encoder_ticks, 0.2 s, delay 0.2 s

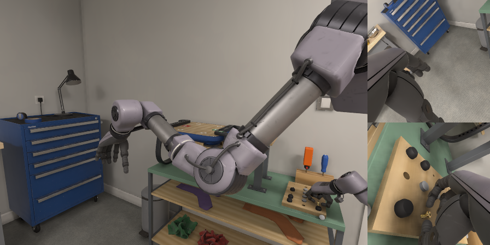R joints -45 16 87 -76 -19 85, 180 -393 724, 6 -34 -94, 99 -11 10, 11, tips 15 28 109, 23 65 110, 5 43 74, -11 40 66, -27 38 60. L joints 24 24 90 24 -77 0, 592 425 994, 0 0 -100, -100 0 0, 96, tips 15 12 123, 26 -105 124, 5 -106 125, -16 -106 122, -40 -102 103. Torso joints 541. Base. Camera -58 693 1263, 74 -65 -17, -66 -76 2
1541,2232,3036,1184,1836,3017,11,15,28,109,23,65,110,5,43,74,-11,40,66,-27,38,60,2318,2326,3076,2326,1172,2050,96,15,12,123,26,-105,124,5,-106,125,-16,-106,122,-40,-102,103,541,0,0,2048

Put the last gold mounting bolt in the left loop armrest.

1536,2247,3116,1753,1883,2567,11,15,28,109,22,65,110,5,43,74,-11,40,65,-27,38,59,2318,2326,3076,2325,1172,2050,96,15,12,123,26,-105,124,5,-106,125,-16,-106,122,-40,-102,103,541,0,0,2048
